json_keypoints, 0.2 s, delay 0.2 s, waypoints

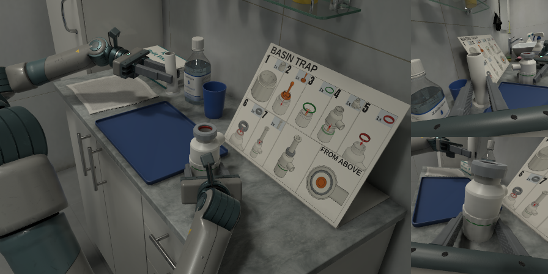R 519 -269 29, 67 67 -33, 71 -71 0, 71. L 687 -6 145, 23 -97 -10, -97 -23 0, 31. Base. Camera -131 -787 660, 66 52 -54, 63 -77 2
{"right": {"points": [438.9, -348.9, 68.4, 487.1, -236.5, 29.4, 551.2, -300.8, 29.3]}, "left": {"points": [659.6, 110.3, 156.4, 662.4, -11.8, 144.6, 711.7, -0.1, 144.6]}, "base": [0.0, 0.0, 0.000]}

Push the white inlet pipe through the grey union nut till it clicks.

{"right": {"points": [438.6, -348.1, 69.7, 490.5, -239.8, 29.4, 547.4, -297.1, 29.5]}, "left": {"points": [658.6, 110.9, 228.1, 666.0, -10.6, 228.3, 706.5, -1.0, 227.1]}, "base": [0.0, -0.2, 0.000]}
